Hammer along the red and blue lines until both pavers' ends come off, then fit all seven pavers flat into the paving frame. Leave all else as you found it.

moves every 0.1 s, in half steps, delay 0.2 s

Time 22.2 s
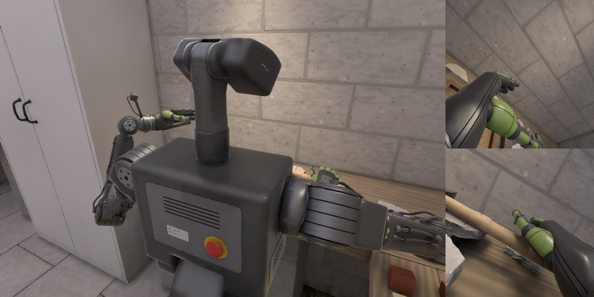C524 R592641474515577562546439564000t565596579i524581605m505585611r487578606l469568591e612608361 L467569487599501488488493401096t515512623i521394624m504394625r487393622l472396602e403631428

R491506484
hold
hold
Ri499487492m500485492r501486492
hold
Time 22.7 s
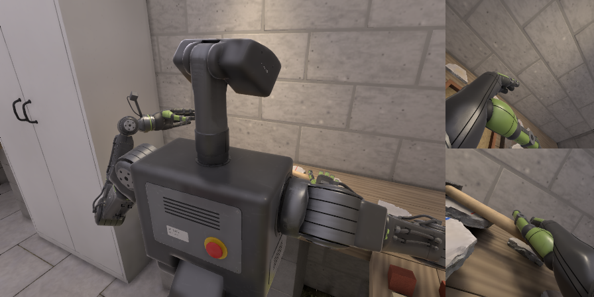C524 R591644471515577563546439564000t565596579i524581605m505585611r487578606l469569591e612609360 L467569487599501488488494401096t515512623i521394624m504394625r487393622l472396602e403632428

Ri499488492m500486492r501487492
Ri500490491m500489490r500489490
Ri500491491m500490490r500491490
Rm501491489r500492489
Ri500502503m501493489r500494489
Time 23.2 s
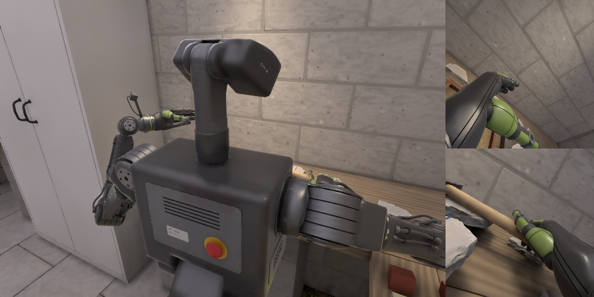C524 R591644471515577562546439564000t565596579i523565595m504567601r488562595l469569591e612609360 L467569487599501488488494401096t515512623i521394624m504394625r487393622l472396602e403632428

Rm500493489r500494489
Rm500493488r500494489
Rm500496493r500494488
Ri500498498m500500499r501500500l500495496
Rm500500499r500500499
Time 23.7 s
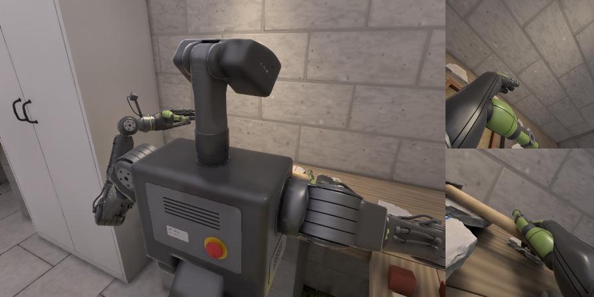C524 R591644471515577562547439564000t565596579i523564595m505554583r488550578l469569591e612609360 L467569487599501488488494401096t515512623i521394624m504394625r487393622l472396602e403632428

Ri500497497m500500498r500500499l501495496
Ri500497496r500500498l501496498
Ri500496496m500499497r500500498l501496497
Ri500497496m500499497r500500498l500496497
Ri500497496m500499496r500499497l500497498
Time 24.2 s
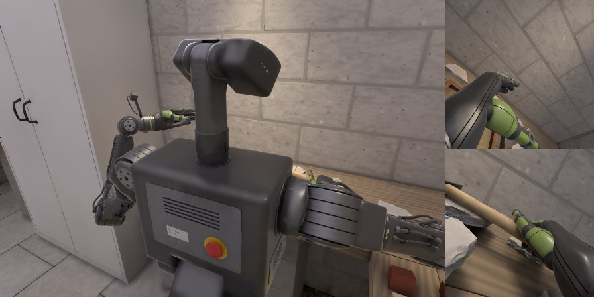C524 R591644471515577562546439564000t565596579i523561592m505552581r488548575l469563587e612609360 L467569487599501488488494401096t515512623i521394624m504394625r487393622l472396602e403632428

Rl500498499
Ri500498497m500499496l500499499
R500496498i499498497r500499497l500499499
R500486498m500499496l500499499
R500474498i500498497
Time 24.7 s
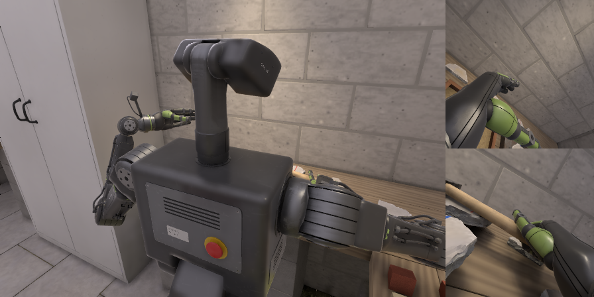C524 R591644471515577562546439564000t565596579i523557588m505550579r488547574l469558584e612609360 L467569487599501488488494401096t515512623i521394624m504394625r487393622l472396602e403632428

R500460498i500498497m500499496r500499497l500499499
R500448498i500498497
R502436498500498504500i500498497m500499496
R504430498498498508500i500498497r500500497l501499499e518456499
R510432498491496514500i500498497r500500497
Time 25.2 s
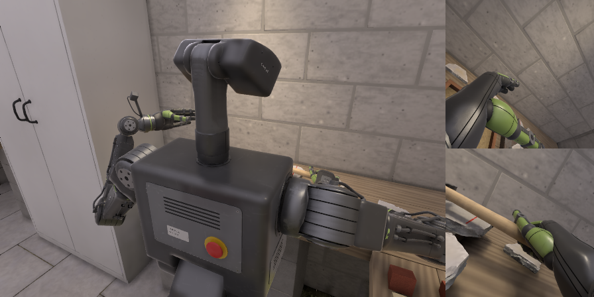C524 R591638471516577562546439565000t565596579i522553586m505547577r488545572l469557582e614606360 L467569487599501488488493401096t515512623i521394624m504394625r487393622l472396602e403632428

R516442497483492521500i500498497m500500496r500500497
R522450497477488527500i500498496m500500496r500500497l500499499
R526458495471486531500m500500496r500500497
R528460495467484533500i500498496m500500496r500500497l500499499
R528462497465482537500m500500496l500499499
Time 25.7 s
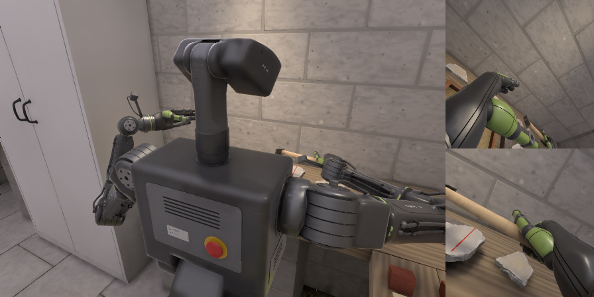C524 R594623471502586551548454575000t565596579i522549584m505545576r488543570l470556581e619592360 L467569487599501488488493401096t515512623i521394624m504394625r487393622l472396602e403632428

R530460497463482539500i500498496m500500496r500500497l500499499e501464518
R530460497463482539500m500500496l500499499e495478530
R528460497463482539500m500500496r499500497l500499499
R526460497463482537500i500498496m500500496l500499499
R524462497465482537500m500500496r500500497l500499499
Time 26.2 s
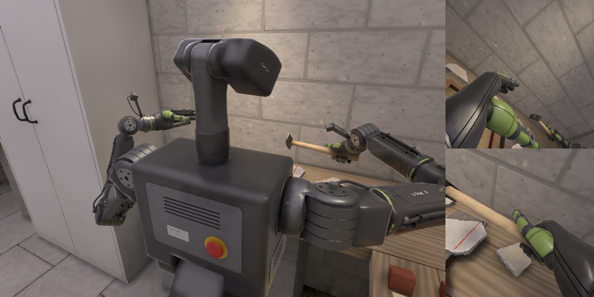C524 R601613469469593517543498590000t565596579i522547582m505544573r489542569l470555580e620580363 L467569487599501488488493401096t515512623i521394624m504394625r487393622l472396602e403632428

R522466497469484535500t500499501m500500496r500500497l500499499
R520472497473486529500m500500496l500499499
R516478497479488523500i500499496r500500497l500499499
R512482498485492517500m500500496l500499499
R510486498490496512500i500499496r500500497l500499499
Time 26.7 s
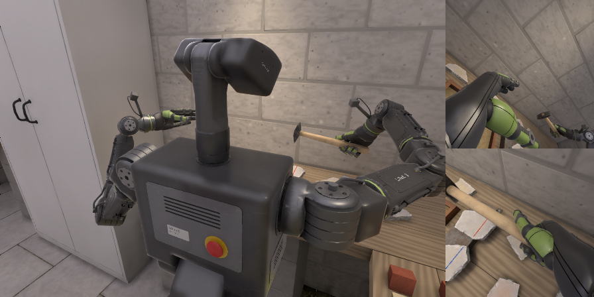C524 R606604468442579481523538590000t563597579i522546580m505542570r489540567l470553578e613574382 L467569487599501488488493401096t515512623i521394624m504394625r487393622l472396602e403632428

R504492496496498508500l500499499
R502496496i500499496m500500496r499500497
Rr499501497l500499499
Ri500499496
Rm500500496r500501497l501499499
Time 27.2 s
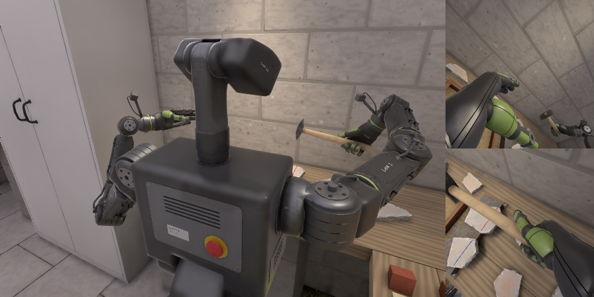C524 R608602467437572471515548586000t563597578i522545579m505541569r489538565l470552577e607570391 L467569487599501488488493401096t515512623i521394624m504394625r487393622l472396602e403632428

R506504494504500496500i500499496l501499499
R515516485504500490500r500501497
R527530475505500482500i500499496m500500496r500501497l500499499
R537542469505502474500l500499499
R543550462505502470500r500501497
